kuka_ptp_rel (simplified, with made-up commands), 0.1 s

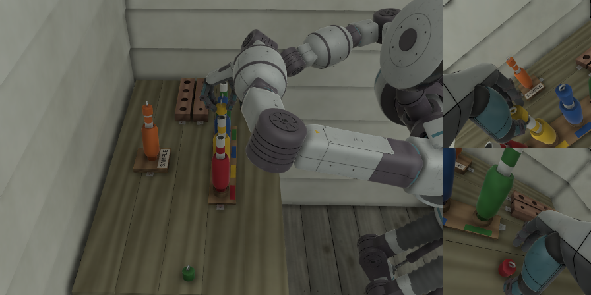R joints -35 82 62 132 50 -66 63, 566 -487 66, 0 -1 -100, 94 -33 0, 69, tips 21 13 153, 34 102 155, 9 103 155. L joints 142 14 -90 104 71 -86 84, 688 -186 280, -1 0 -100, -99 13 1, 24, tips 21 -35 153, 34 -79 154, 9 -81 154. Torso joints 310. Base. Camera 626 1314 1240, 3 -80 -60, -100 -4 0

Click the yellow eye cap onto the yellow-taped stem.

R: GRIP(69.1)
L: GRIP(9.4)
